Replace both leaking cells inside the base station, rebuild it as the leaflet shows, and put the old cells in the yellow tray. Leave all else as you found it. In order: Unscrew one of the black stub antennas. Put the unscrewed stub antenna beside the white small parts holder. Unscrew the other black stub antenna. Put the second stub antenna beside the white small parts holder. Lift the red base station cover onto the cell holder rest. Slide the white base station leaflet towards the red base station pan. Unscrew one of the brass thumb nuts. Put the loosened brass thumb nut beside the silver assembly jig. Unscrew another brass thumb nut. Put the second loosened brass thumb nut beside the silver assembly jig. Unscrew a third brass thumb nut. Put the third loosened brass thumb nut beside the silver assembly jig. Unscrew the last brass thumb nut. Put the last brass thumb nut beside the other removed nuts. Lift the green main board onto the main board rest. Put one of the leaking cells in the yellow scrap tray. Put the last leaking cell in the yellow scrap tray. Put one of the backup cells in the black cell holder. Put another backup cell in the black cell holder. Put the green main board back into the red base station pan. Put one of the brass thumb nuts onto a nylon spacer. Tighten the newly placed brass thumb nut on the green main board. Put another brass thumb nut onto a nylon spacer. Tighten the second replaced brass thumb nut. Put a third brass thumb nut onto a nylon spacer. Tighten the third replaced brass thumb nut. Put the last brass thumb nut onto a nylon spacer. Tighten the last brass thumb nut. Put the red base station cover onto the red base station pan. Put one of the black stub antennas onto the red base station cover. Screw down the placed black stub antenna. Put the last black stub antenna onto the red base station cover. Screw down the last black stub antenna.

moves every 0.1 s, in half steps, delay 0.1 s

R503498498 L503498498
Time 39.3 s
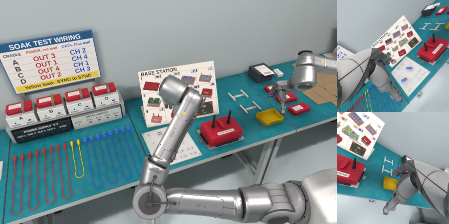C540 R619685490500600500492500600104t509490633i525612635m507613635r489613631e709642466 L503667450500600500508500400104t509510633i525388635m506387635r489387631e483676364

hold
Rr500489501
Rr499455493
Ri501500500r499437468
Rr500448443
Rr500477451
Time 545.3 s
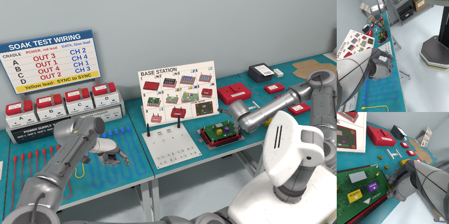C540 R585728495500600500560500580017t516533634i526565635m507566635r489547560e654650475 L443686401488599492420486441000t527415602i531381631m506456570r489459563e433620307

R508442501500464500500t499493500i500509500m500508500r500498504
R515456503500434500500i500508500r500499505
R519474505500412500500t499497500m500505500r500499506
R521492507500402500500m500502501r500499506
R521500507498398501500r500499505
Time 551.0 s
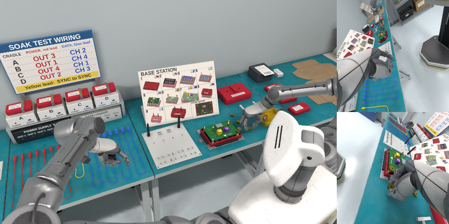C540 R600732502500600500400500497014t516534634i526564635m506564636r489546561e682640454 L443686401488599492420486441000t527415602i531381631m506456570r489459563e433620307

R500498500
hold
R498494497t501511497
R485476491t501511497
R468456485500496500500t501511497
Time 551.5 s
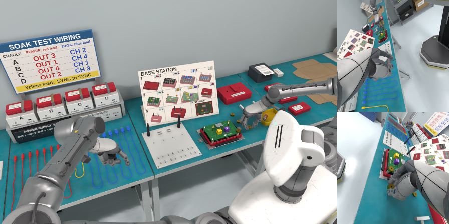C540 R600732502500600500400500498014t516534634i526564635m506564636r488546560e682639454 L443686401488599492420486441000t527415602i531381631m506456570r489459563e433620307

R448440475500480500500t501511497
R434436470500460500500t501511497e460486531
R432454471500434500500t501512496
R438476475500412500500t501513496i499493498m500494497
R443494476498402501500t501514496i499492498m500493497
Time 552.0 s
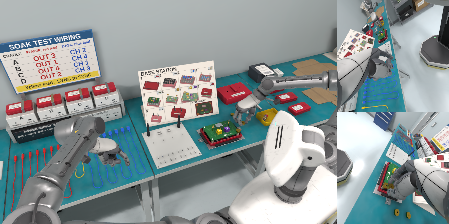C540 R587719496501600501404501471014t516534634i526564635m506564636r488546560e676637459 L443686401488599492420486441000t527415602i531381631m506456570r489459563e433620307

R447498478497400500500t501515496
R449498476497402500500t501515496e389524563
R449498476499400498500t501515496i498492497e383518555
R449498476500400500500t501515496e384520547
R449500476500400500500t501515496e379520540
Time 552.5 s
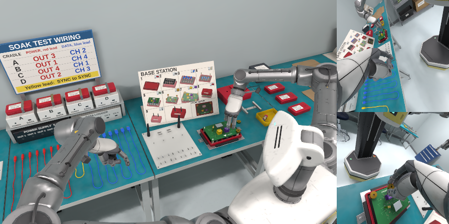C540 R573718491500600500462500408013t516534634i526564636m507564636r488546560e651643475 L443686401488599492420485441000t527415602i531381631m506456570r489459563e433620307

R449500476499402498500t501515495
R449500476500402497500t501515495
R449500476502400499500t501515495e390514515
R449500476502402499500t501515496e394504506
R453504478502408499500t500515496e400488499
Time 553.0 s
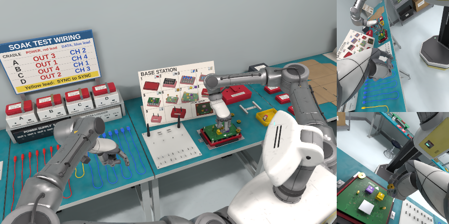C540 R558718485499600500555500417013t516534634i526564636m507564636r488546560e619647482 L443686401488599492420486441000t527415602i531381631m506456570r489459563e433620307

R460512481500418500500t500515496e410470491
R476520486500446500500t500515495e438478492
R489526493502474499500t500515495
R500520497t500515495
Rt500510497i498494498m500495498
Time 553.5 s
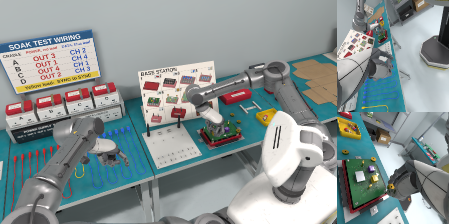C540 R551722482500600500588500453013t516534634i526564636m507564636r488546560e606643481 L443686401488599492420486441000t527415602i531381631m506456570r489459563e433620307

Rt500510497
Rt500511497
Rt500511497i499494498
Rt500511497
Rt500511497
Rt500511497
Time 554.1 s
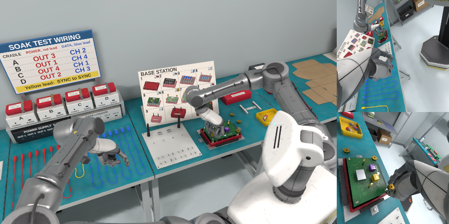C540 R551724482500600500588500453014t516534634i526564636m507564636r488546560e606644481 L443686401488599492420486441000t527415602i531381631m506456570r489459563e433620307

Rt500511497
Rt500511497e501524504
Rt500511497e506544508
Rt500511497e509554508
Rt500511497e509544505
Rt500512497
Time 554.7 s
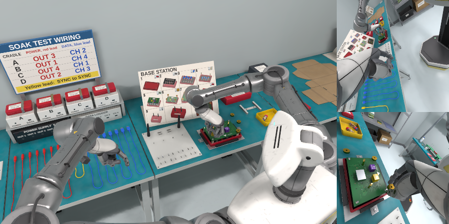C540 R551724482500600500588500453014t516534634i526564636m507564636r488546560e609652482 L443686401488599492420486441000t527415602i531381631m506456570r489459563e433620307

Rt500511497
Rt500511497
Rt500511497
Rt500511497
Rt500511497
Rt499511497
Rt499511497
Rt499511497
Rt499511497
R503500500t499511497
R504510499t499511497
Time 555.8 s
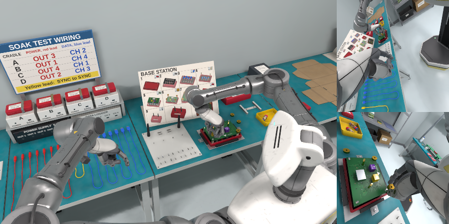C540 R551724482500600500588500453014t516534634i526564636m507564636r488546560e609653483 L443686401488599492420486441000t527415602i531381631m506456570r489459563e433620307

R504520499t499511497e494504499
R504524499t499511497e489496499
R502518499t499511497e489496499
R503512498t499511497e492496499
R503510498t499511497e493490498
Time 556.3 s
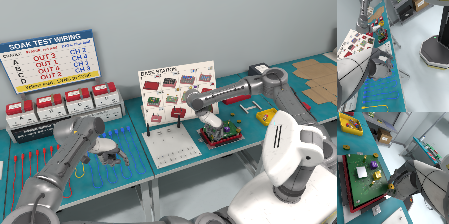C540 R551729482500600500588500453014t516534634i526564636m507564636r488546560e608652482 L443686401488599492420486441000t527415602i531381631m506456570r489459563e433620307

R503508500t499511497e490488497
R503508500t499511497e489494499
Rt499511497e492496499
R502502499t499511497
Rt499512497
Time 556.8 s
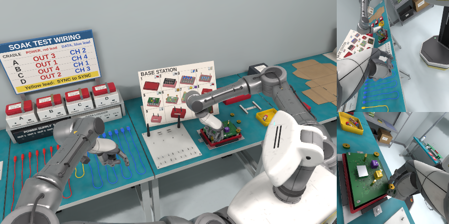C540 R551730482500600500588500453014t516534634i526564636m507564636r488546560e606650482 L443686401488599492420486441000t527415602i531381631m506456570r489459563e433620307

Rt499513497i499493498
R502502499500502500500t499515495m500494497
R502502499500512500500t499515495i498492497m500493497
R504502499498526501500t499515495
R504502499498548501500t499515495
R504502499500568500500t499515496
